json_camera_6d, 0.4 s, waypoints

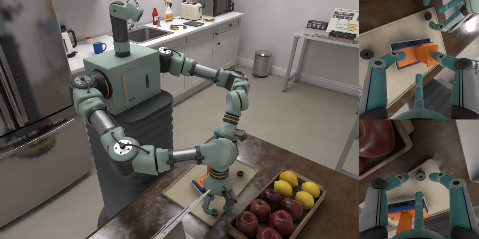R 123 292 910, 1 83 55, -97 -12 21, 50, tips 0 -33 147, 28 16 147, -29 16 147. L 146 156 1021, -30 95 4, -45 -10 -89, 64, tips 0 40 147, 35 -20 147, -34 -20 147. Base. Camera 798, -1 -84 -55
{"right": {"position": [0.123, 0.292, 0.910], "rotation": [-0.241, 0.541, -0.806, -0.970, -0.125, 0.207], "gripper": 0.050, "thumb": [0.000, -0.033, 0.147], "index": [0.028, 0.016, 0.147], "middle": [-0.029, 0.016, 0.147]}, "left": {"position": [0.146, 0.156, 1.021], "rotation": [0.840, 0.288, -0.460, -0.451, -0.101, -0.887], "gripper": 0.064, "thumb": [0.000, 0.040, 0.147], "index": [0.035, -0.020, 0.147], "middle": [-0.034, -0.020, 0.147]}, "base": [0.000, 0.000, 0.000]}

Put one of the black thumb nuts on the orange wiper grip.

{"right": {"position": [0.122, 0.310, 0.916], "rotation": [-0.249, 0.533, -0.809, -0.968, -0.129, 0.213], "gripper": 0.039, "thumb": [0.000, -0.029, 0.147], "index": [0.024, 0.014, 0.147], "middle": [-0.025, 0.014, 0.147]}, "left": {"position": [0.146, 0.156, 1.021], "rotation": [0.840, 0.288, -0.459, -0.451, -0.101, -0.887], "gripper": 0.064, "thumb": [0.000, 0.040, 0.147], "index": [0.035, -0.020, 0.147], "middle": [-0.034, -0.020, 0.147]}, "base": [0.000, 0.000, 0.000]}
